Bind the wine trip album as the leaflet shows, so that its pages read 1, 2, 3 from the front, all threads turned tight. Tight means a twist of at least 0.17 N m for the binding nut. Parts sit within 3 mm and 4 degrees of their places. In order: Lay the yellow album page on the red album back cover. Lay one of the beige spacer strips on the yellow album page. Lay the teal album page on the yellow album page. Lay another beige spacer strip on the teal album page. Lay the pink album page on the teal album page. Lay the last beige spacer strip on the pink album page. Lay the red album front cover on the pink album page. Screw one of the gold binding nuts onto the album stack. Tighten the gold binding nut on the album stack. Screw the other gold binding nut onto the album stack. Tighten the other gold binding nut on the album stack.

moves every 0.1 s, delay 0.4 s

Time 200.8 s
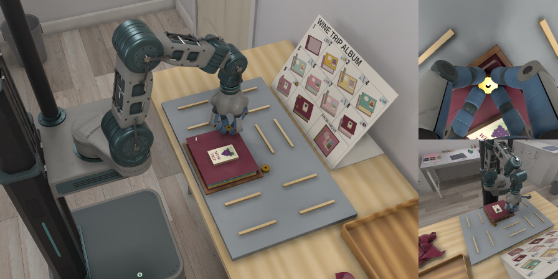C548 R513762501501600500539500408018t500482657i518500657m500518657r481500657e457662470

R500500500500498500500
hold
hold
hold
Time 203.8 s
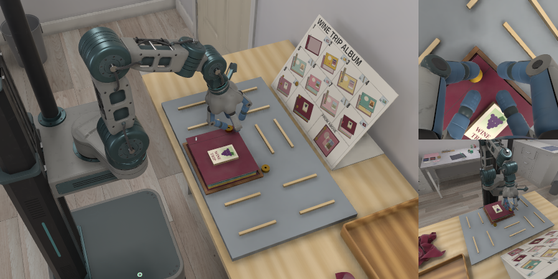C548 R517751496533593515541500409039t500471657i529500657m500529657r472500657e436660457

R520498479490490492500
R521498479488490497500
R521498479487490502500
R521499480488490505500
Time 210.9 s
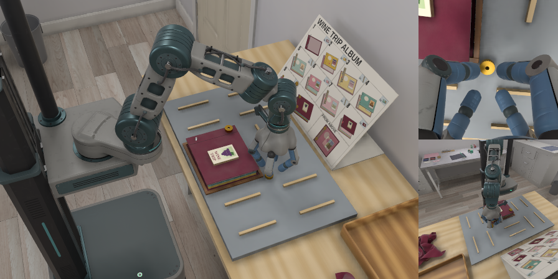C548 R543760461500600500594500465029t500476656i524500656m500523656r476500655e478666470

R500508501499519502500t500503499i495500499m500495499r504500499
R500507500499518502500t500497501i505500502m500505502r495500502
R500507500500517502500t500502499i497500499m500497499r504500499
R500507500500514501500t500498501i505500502m500505502r496500502
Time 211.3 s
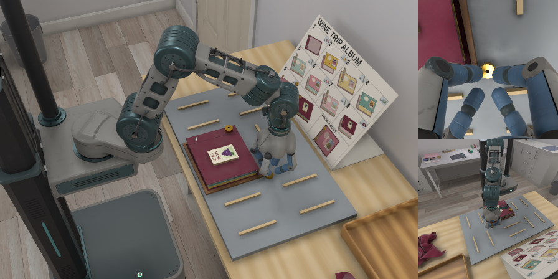C548 R543763461496600500582503443024t500477656i521500655m500520655r479500655e481667471

R500506500500510501500
R499507501500505500500
R499510500t500499501
R499508500499500498500
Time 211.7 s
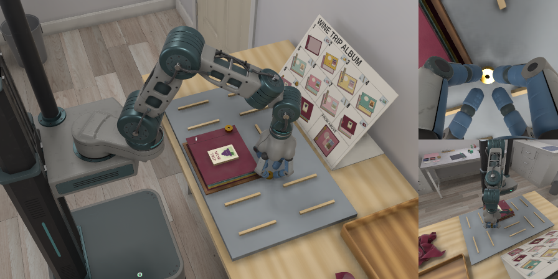C548 R543766461493600501564505423026t500476656i521500656m500521656r478500656e484668472

R500504500499500496500m500501500
R500501501499500495500
R499500500499500496500
hold
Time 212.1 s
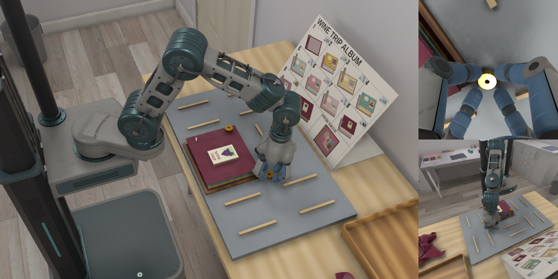C548 R543770461494600501559505419031t500475657i525500657m500524657r475500657e484669472

R500500500500500499500
hold
hold
Rt500505500i496500500m500495500r504500500
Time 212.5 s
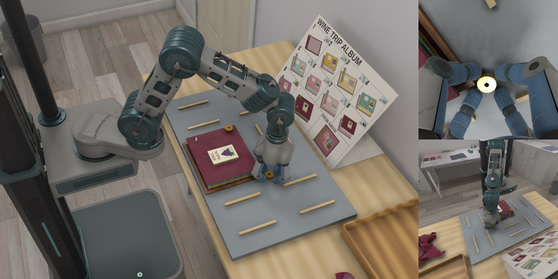C548 R543770461500600500559500419032t500475658i525500657m500525657r475500657e482667472

hold
Rt500505500i496500500r504500500
Rt500506500i495500500m500495500r504500500
Rt500506500m500495500r505500500
Rt500500499i495500500m500499500r500500501
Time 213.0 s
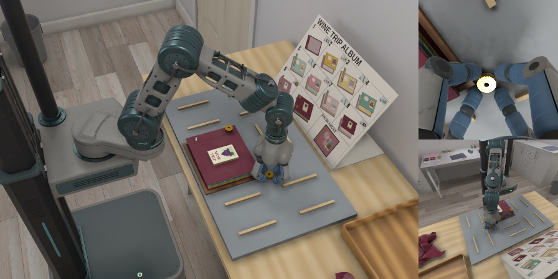C548 R543770461500600500559500419028t500477658i523500657m500523657r477500657e482667472

Rt500504498i496500498m500495497r505500498
Rt500510495i488500494m500486493r513500493
Rt500515493i482500490m500479489r520500489
Rt500512494i485500492m500483491r516500491
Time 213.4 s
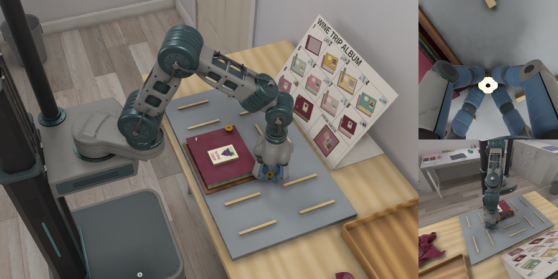C548 R543770462500600500559500419020t500481659i519500658m500520658r480500658e482667472

Rr515500492
hold
Ri485500492m500483491r516500492
Rt500512494i484500491
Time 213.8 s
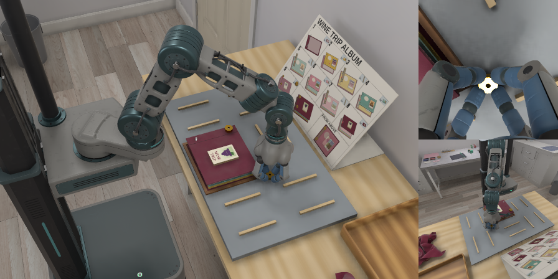C548 R543770461500600500559500419018t500482657i518500657m500519657r481500657e482667472

R500499500m500482490r517500491
R500494500m500481490
R500487500i483500491r518500491
R500479500t500513494
R499473500500498500500i482500490m500480489r519500490
R497467502500487500500t500513493
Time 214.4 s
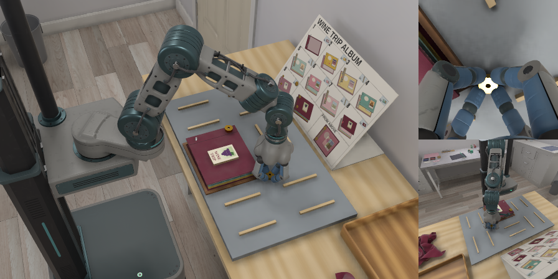C548 R543770461500600500559500419018t500482657i518500657m500519657r481500657e481667472

R491465505500475500500t500514493i481500489m500479488r520500489
R481472511500467501500t500515492i480500488m500478487r521500488
R471482516500462501500e468491499
R465492519500458501500
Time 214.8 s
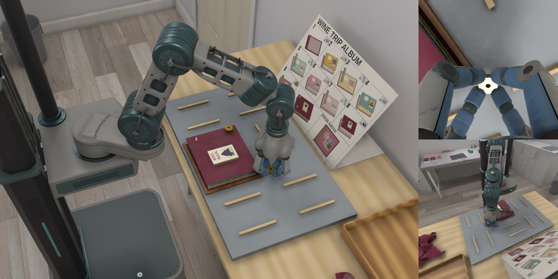C548 R542760462500600500562500421018t500482657i518500657m500519657r481500657e476665473

R463498520500455500500
R463501521500452501500
R463501521500450501500
R462501521500448501500
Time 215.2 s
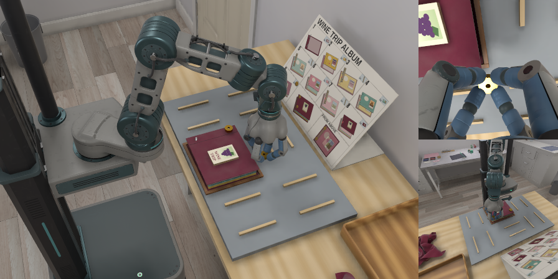C548 R533750467501600500592499461017t500482657i517500656m500518657r481500657e463661473

R462500521500447501500
R463500521500448501500
R463501520500449501500
R464501520500451502500
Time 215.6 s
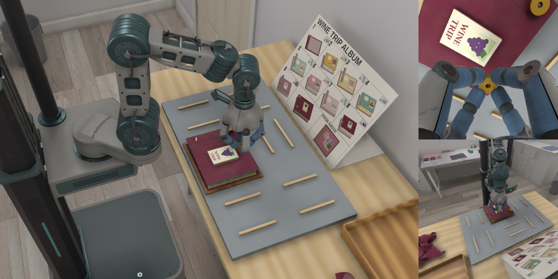C548 R519750474501600499598499522017t500482657i517500656m500518657r481500657e451660472

R466500519500453502500
R472500516500456501500e485504479
R477500513501460501500e494500475
R484500509501464501500e502497478
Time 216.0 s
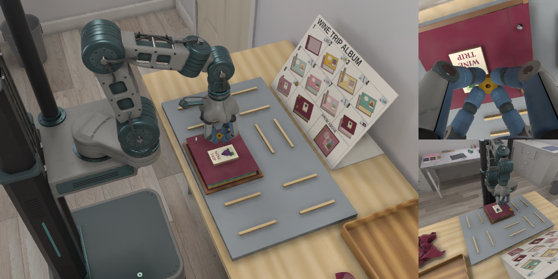C548 R501750484501600499547500588017t500482657i517500656m500518657r481500657e433662465

R490500506500470501500e503496486
R495500503500482501500
R498500502
hold
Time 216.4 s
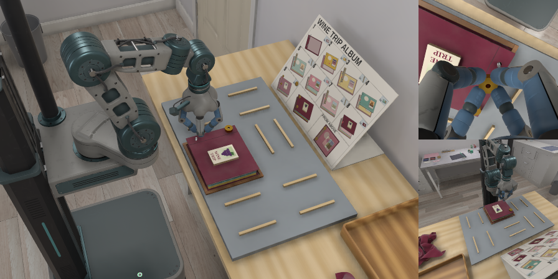C548 R490750490501600500486500599017t500482657i517500656m500518657r481500657e429663456

hold
hold
R500502500500498500500
R500504500500494500500
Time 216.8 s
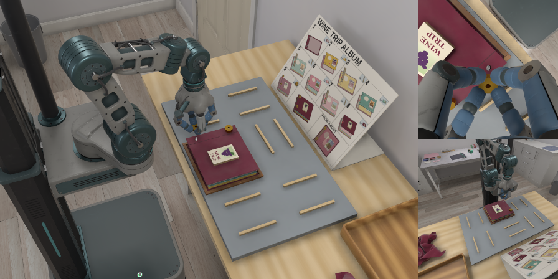C548 R488750491500600500464500593017t500482657i517500656m500518657r481500657e430662454

R500507500500490500500e504497498
R500509499501487500500e506496497
R500510499501484500500e506496499
R500511500500483499500e505497501
R500510501500485499500e505498501
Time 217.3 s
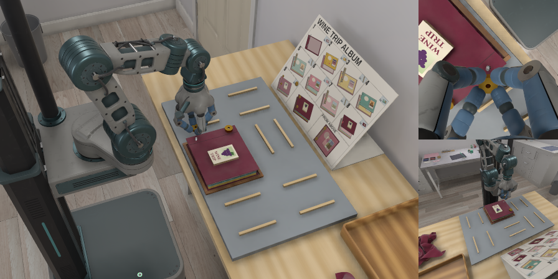C548 R488752491500600500458500591017t500482657i517500656m500518657r481500657e431662454

R500509500500487500500
R500506499501491500500
R501504500500494500500
R500503500500497500500
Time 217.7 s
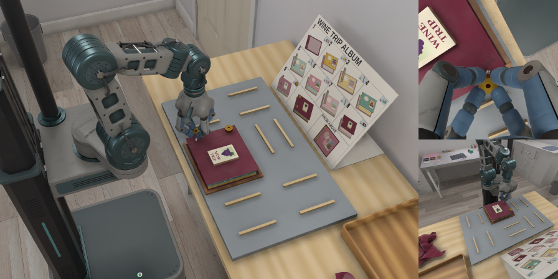C548 R488756491500600500439500579017t500482657i517500656m500518657r481500657e434660454

R500503501
R500503500
R500503500
R500503500
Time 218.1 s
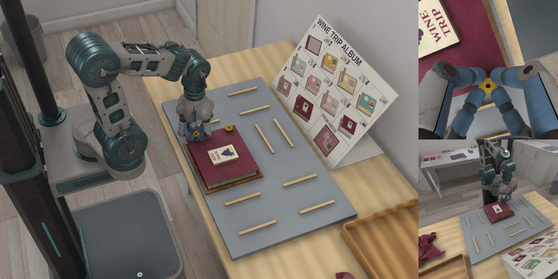C548 R488759491500600500429500571017t500482657i517500656m500518657r481500657e435660455

R500503500t500514493i480500489m499478488r522500488
R500502500m499478488
Rm499478488
Rm499478488
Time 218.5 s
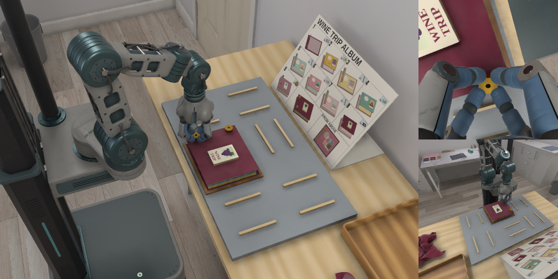C548 R488760491500600500429500571017t500482657i517500656m500518657r481500657e435660456

Rm499478488
R500501500500504500500t500516492i478500488m499475486r524500486
R500501500500524500500t500517491i477500486m499474484r526500484
R500500500500546500500i476500486m499474484
R500500500500557500500m499474484
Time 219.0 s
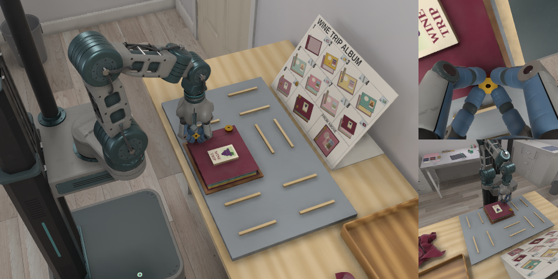C548 R488761491500600500429500571017t500482657i517500657m500518657r481500657e436660456

R500501500500559500500m499474484
R500501500500559500500m499474484
R500500500500559501500m499474484
R500500500500559501500m499474484e503499499
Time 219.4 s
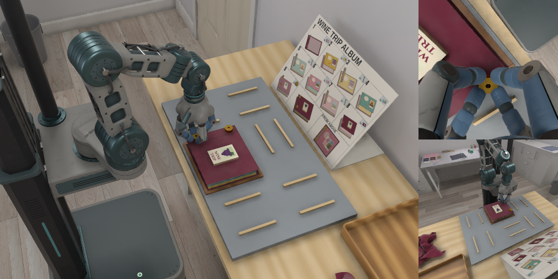C548 R488761491500600500477500597017t500483657i517500657m500518657r481500657e435660456

R500501500500559500500m499474484
R500500499501559500500m499474484
R501500500501559500500m499474485
R501500500500559500500m499474484
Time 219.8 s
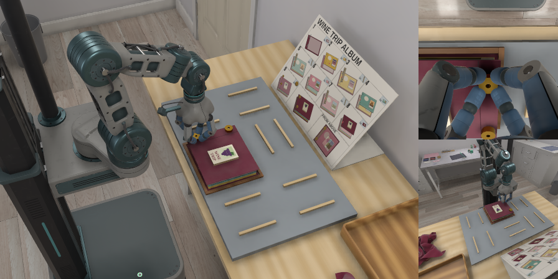C548 R488761491500600500560500580017t500482657i517500657m500518657r482500657e436660456

R501501500500559500500m499474484
R500501500500559500500m499474484
R500500500501559500500m499474485
R500500500501559500500m499474484
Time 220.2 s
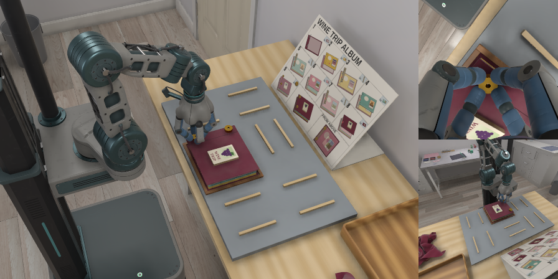C548 R488761491500600500600500506017t500482657i517500657m500518657r482500657e436660456

R500501500500559500500m499474484e503499499
R500501500500558501500m499474484
R500500500501558500500m499474484
R500500500500559500500m499474484
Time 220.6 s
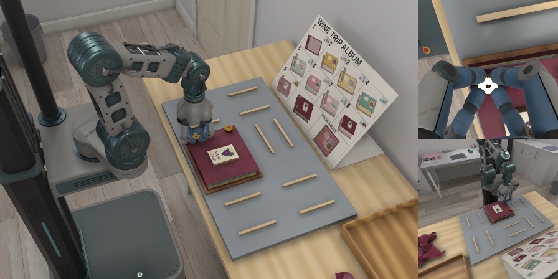C548 R488761491500600501569500428017t500482657i517500657m500518657r482500657e435660456

R500500500500557500500m499474484
R500501500500543500500m499474484
R500500500500527500500m499474484
R500500500500520500500m499474484
